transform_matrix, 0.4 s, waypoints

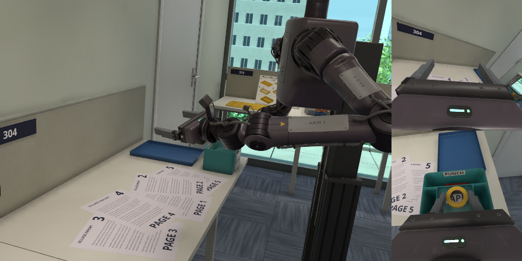R 264 -418 134, 73 -14 -67, -20 -98 0, 52. L 453 243 349, 82 -57 -7, -53 -80 30, 110. Base. Camera 305 1292 602, 7 -97 -25, -99 -10 9
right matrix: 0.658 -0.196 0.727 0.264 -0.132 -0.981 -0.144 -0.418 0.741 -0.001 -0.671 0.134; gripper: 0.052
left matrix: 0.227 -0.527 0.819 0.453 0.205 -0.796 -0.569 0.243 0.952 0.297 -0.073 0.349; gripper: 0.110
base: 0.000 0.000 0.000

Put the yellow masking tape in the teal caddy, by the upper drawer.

right matrix: 0.663 -0.196 0.722 0.263 -0.130 -0.981 -0.146 -0.418 0.737 0.003 -0.676 0.119; gripper: 0.043
left matrix: 0.227 -0.527 0.819 0.452 0.205 -0.796 -0.569 0.243 0.952 0.297 -0.073 0.349
